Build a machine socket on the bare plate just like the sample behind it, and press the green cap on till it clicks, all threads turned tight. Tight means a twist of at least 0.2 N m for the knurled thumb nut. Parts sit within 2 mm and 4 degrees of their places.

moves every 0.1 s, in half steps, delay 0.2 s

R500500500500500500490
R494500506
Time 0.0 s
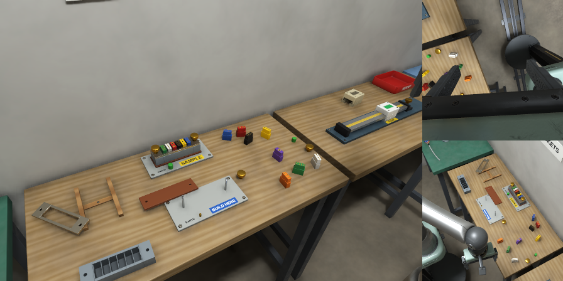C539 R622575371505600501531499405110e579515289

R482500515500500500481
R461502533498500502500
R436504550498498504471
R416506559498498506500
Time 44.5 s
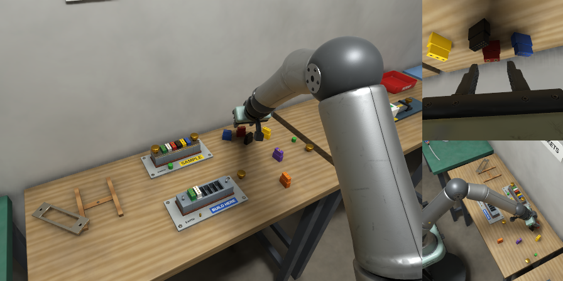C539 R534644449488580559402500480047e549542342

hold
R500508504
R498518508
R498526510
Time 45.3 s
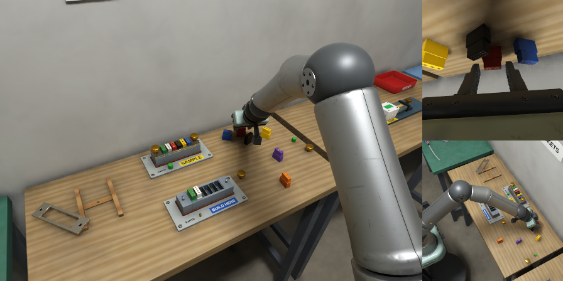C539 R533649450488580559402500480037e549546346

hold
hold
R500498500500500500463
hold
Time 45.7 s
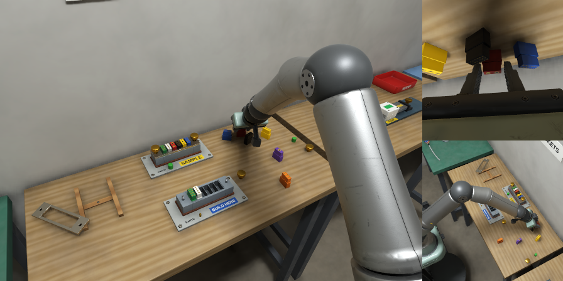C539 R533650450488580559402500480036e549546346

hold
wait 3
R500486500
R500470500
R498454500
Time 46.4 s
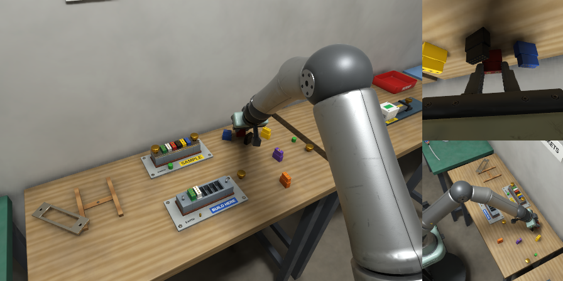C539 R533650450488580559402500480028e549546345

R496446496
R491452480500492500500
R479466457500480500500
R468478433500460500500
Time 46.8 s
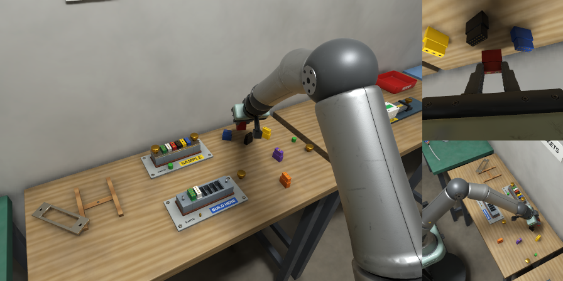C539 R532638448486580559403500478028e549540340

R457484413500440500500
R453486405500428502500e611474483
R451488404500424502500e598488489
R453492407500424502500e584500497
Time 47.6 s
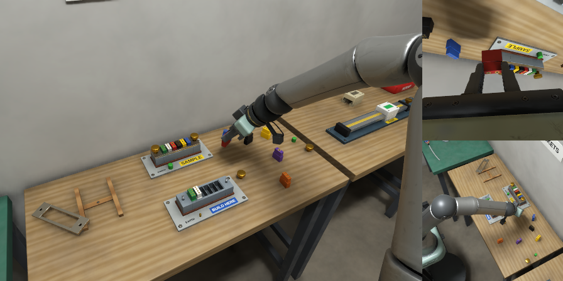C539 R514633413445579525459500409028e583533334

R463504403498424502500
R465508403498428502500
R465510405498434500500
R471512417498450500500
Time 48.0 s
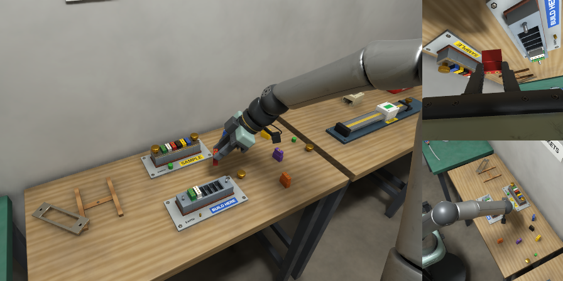C539 R506634391440579491515500401028e586536337

R476514435500466500500
R485518462500482500500
R492518484
R500510496
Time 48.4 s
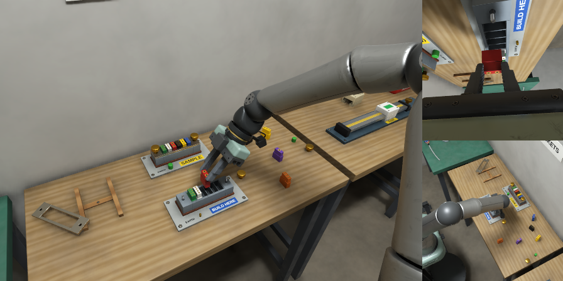C539 R500637374447579471548500412028e583538340

hold
R500500500
hold
hold
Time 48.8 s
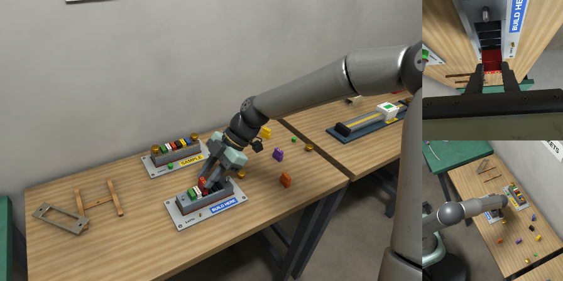C539 R500638374447579471548500412028e583538340

R500502500
R500504500
R500506500
R500510500
R500510500
R500510500
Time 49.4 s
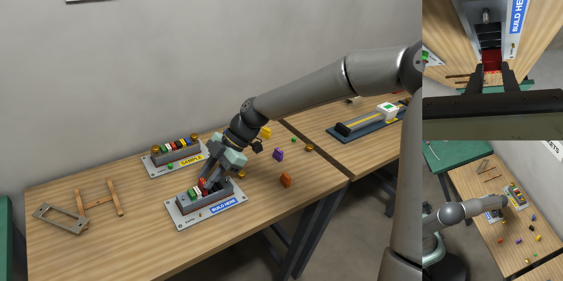C539 R500640374447579470548500412028e583539341

R500510500
R500512500
R500512500
R500510500
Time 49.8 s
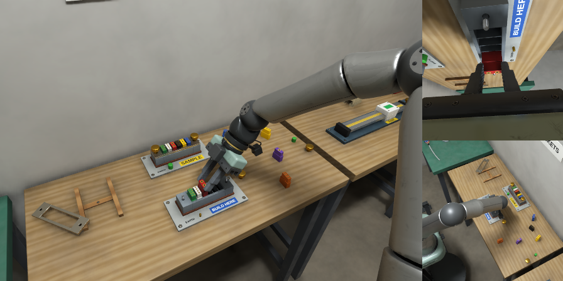C539 R500642374447579471548500412028e583540342

R500510500
R500510500
R500510502
R500510500
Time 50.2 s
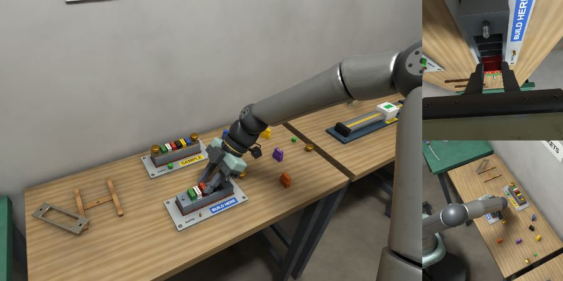C539 R500645374447579470548500412028e583541344

R500506500
hold
hold
R500502500500500500510
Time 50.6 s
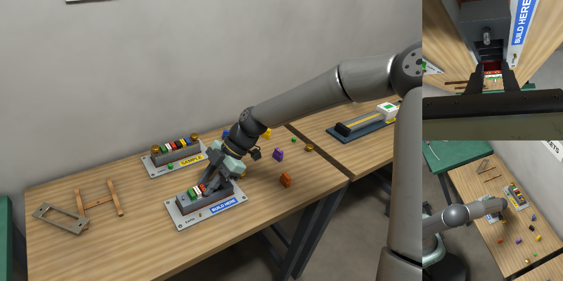C539 R499646374447579470548500412028e583542344

hold
hold
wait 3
R500488500
R502474502500502500500
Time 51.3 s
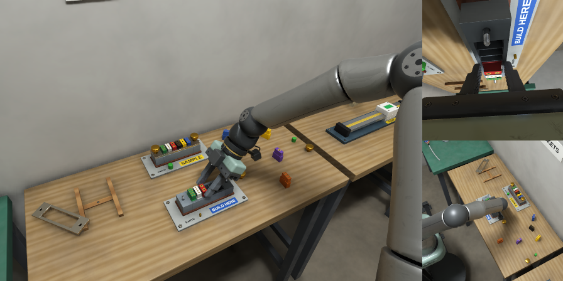C539 R500646374447579470548500412038e583542345

R510466516500506500500
R519466535500512500500
R536470561500528500500
R549478584500546500505
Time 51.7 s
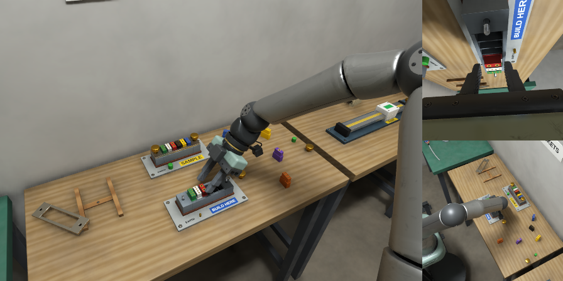C539 R501640376446579472545500411038e584539341

R557486598500558500500
R559492602500562498503
R563498604500566498500
R565502606502568498500
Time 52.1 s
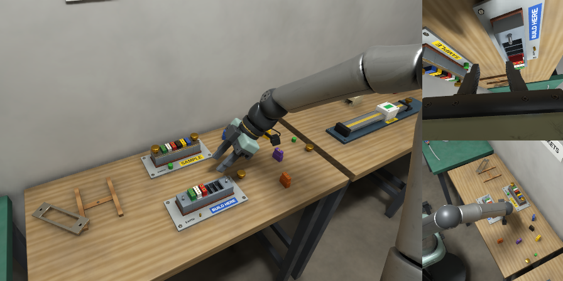C539 R512636395440579494510499400046e589537337

R565506604502568498500
R563510602500566498500
R561516596500560500500
R557522586500550500500
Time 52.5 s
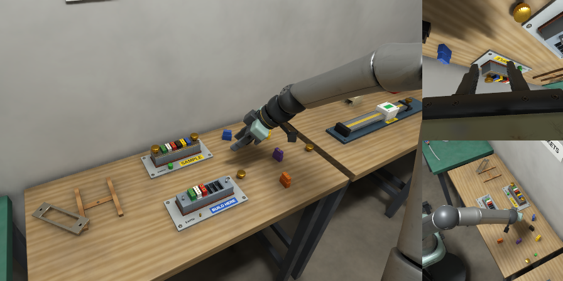C539 R527636419446580524459500409046e587537337

R546524569500536498500
R532524551500524498500
R521520531
R512514516500504500500
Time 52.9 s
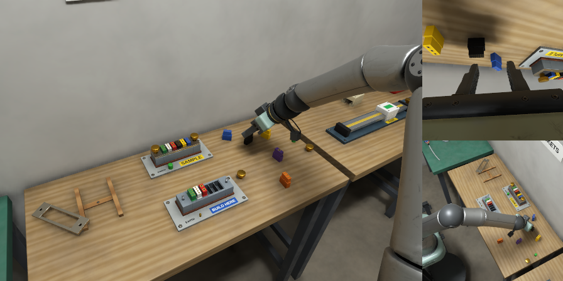C539 R539642437458581541430500429046e584541343

R504508506
hold
hold
R496508502
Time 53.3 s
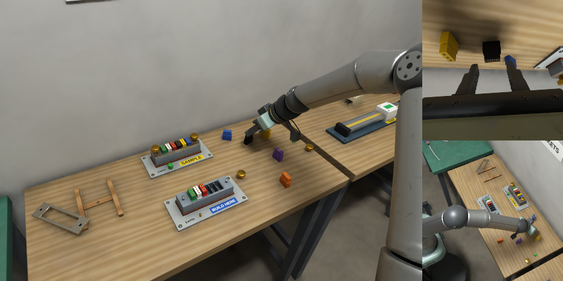C539 R541644439458581542428500430046e585542345

R492518506500502500500
R492524508
R494526506500500500491
R498520502
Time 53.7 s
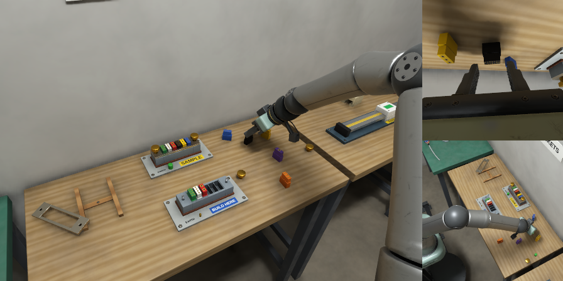C539 R540646440459581542428499431046e584544347

R500512500
R500506500
hold
hold
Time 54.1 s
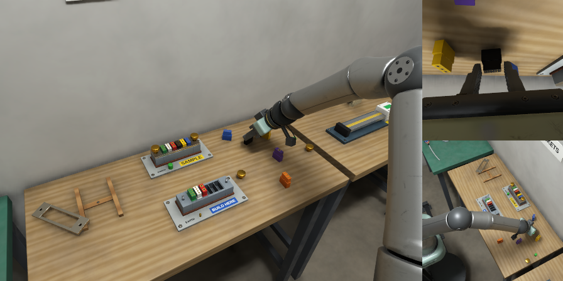C539 R539650441459581542428500431037e585546348

R500498500502500500463
hold
hold
hold
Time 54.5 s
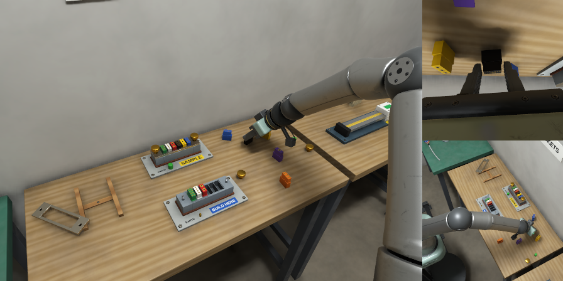C539 R539650441459580543428500431028e585546348

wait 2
R500486500
R496472496500498500500
R485458478500488500500
R471450453500476500500
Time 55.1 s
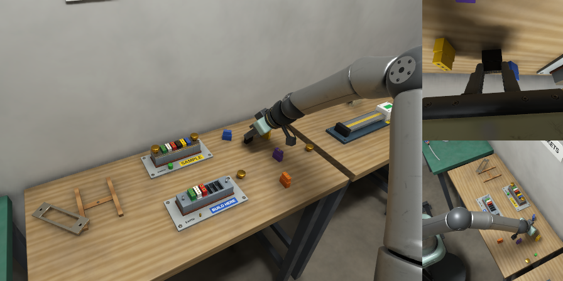C539 R539647440458580543428500430028e585545347

R458452427500458500500e513466464
R445464404500442502500e519474469
R439474394500432502500e521486477
R437480390500428502500e516494486
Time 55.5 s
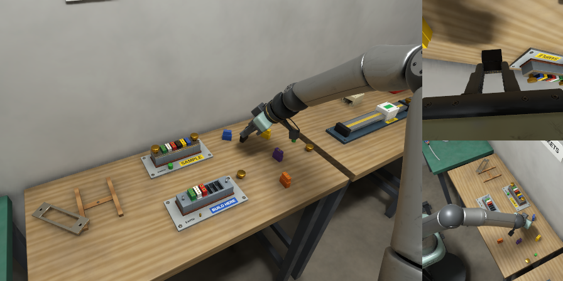C539 R528637422446580525458500409028e587538339

R437486388500426502500e508498496
R439490386498424500500e500500502
R443492388498428500500e492502506
R445496394498434502500
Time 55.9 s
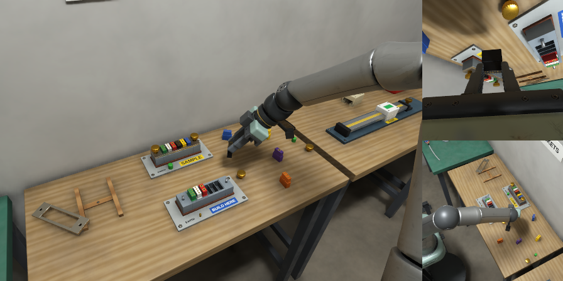C539 R514633397440580492513500401028e589537337

R453498407498448502500
R460502423500464500500
R474510447500480500500
R485520472500492500500
